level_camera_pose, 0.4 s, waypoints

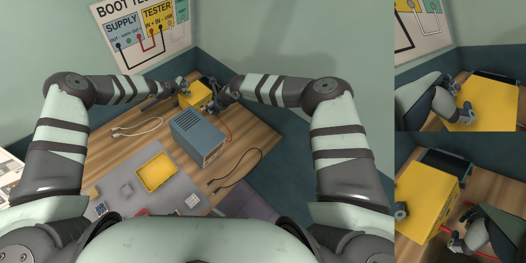R 31 606 459, -78 62 1, 56 70 44, 13, tips 14 21 91, 14 57 92, 5 36 59, -9 35 52. L -40 568 560, 58 79 18, 20 8 -98, 20, tips 16 -15 90, 14 -59 92, 5 -37 63, -9 -34 56. Base. Head 1 60. Camera 1468, 0 87 50, 100 0 0
R508652365422562501556570544013t500500500i500500500m500500500r500500500 L490642390558579518520508402020t500500500i500500500m500500500r500500500 B500500500 E500500

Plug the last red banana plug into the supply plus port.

R508652365422562500556570544012t500501500m500501503r500499502 L490643390558579519521507403014t498494499i501506498m500500498r500500499
